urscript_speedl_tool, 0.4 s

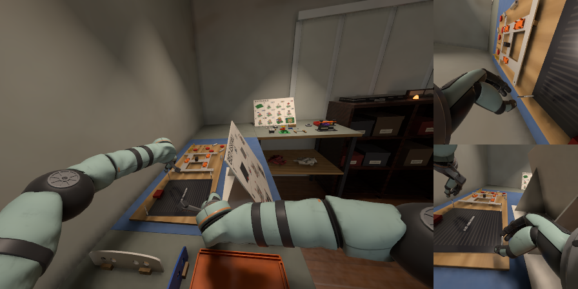R -76 369 378, -53 75 39, 47 -12 87, 20, tips 12 23 105, 18 55 105, 4 56 105. L -264 339 608, -50 85 18, -24 7 -97, 18, tips 13 -25 104, 18 -55 105, 3 -56 105. Base. Head 15 2. Camera 413, -3 36 93, 100 8 0

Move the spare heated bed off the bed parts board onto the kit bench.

speedl(in_tool([0.000, 0.000, 0.000, 0.00, 0.00, 0.00]), a=5) # right
rq_move(194) # right
set_thumb([0.000, 0.000, 0.000]) # right
set_index([0.000, 0.000, 0.000]) # right
set_middle([0.000, 0.000, 0.000]) # right
speedl(in_tool([0.008, 0.007, 0.010, 0.11, -0.40, 0.37]), a=5) # left
rq_move(193) # left
set_thumb([0.000, 0.004, 0.002]) # left
set_index([0.000, -0.004, 0.001]) # left
set_middle([0.000, -0.002, 0.003]) # left
set_base([0.000, 0.000, 0.000])
set_head([0.00, 0.00])
